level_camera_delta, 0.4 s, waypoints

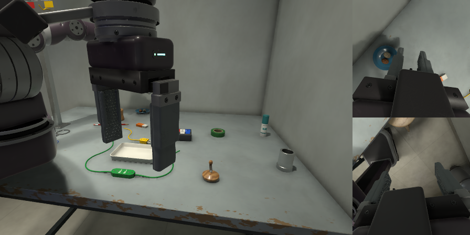R -53 105 214, 0 100 0, 77 0 -64, 94. L -153 183 1028, 47 87 15, 40 -5 -92, 32. Base. Camera 330, 0 31 95, 100 0 0

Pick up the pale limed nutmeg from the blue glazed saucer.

R500500500500500500500 L453569557511517482500 B500500500
